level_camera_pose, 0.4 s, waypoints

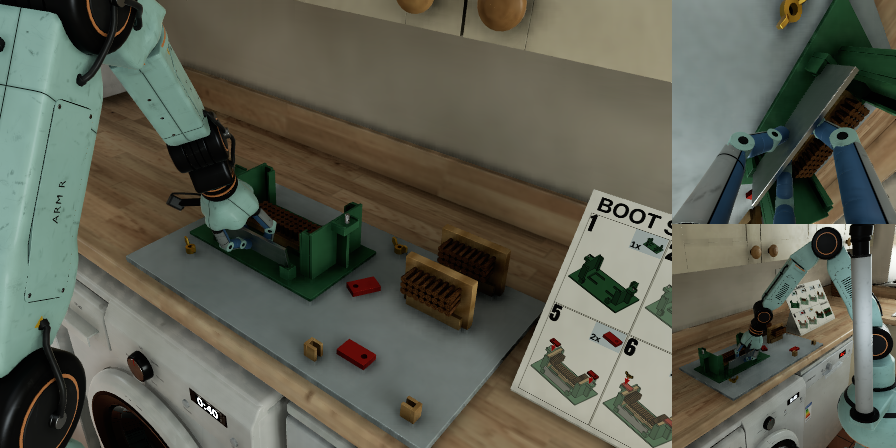R -142 598 885, 19 91 36, 57 -40 72, 18, tips 0 -2 144, 20 14 149, -21 13 147. Base. Camera 658, 1 53 85, 100 -2 0
R464650471519591536557460572018t500500500i500500500m500500500 B500500500

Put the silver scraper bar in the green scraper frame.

R465652472508597523561477576014t500517489i494485496m504486496
